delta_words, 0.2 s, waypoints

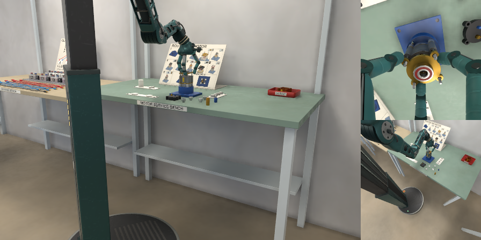R 37 187 1679, 3 100 0, -97 3 -23, 60, tips 0 -39 152, 32 19 152, -33 19 152. Base. Camera 1166, 0 26 96, 100 0 0

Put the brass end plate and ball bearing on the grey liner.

R down 5 tipaway 0 close 15t500509498i498493499m506491498 B500500500
